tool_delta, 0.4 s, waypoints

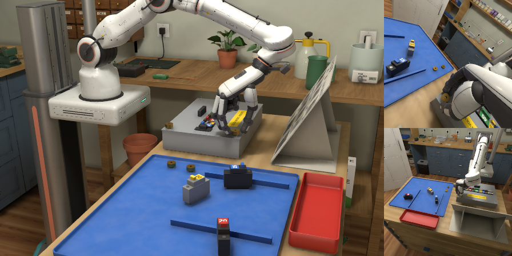R 129 499 1285, 0 100 -1, -99 0 -10, 28, tips 21 41 176, 33 91 178, 9 91 178, -14 58 88, -31 58 78. Base. Camera 599, -1 36 93, 100 2 0

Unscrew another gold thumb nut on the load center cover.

R501501502499498562492t500503500i500496500m500496500r500499506l501498507 B500500500
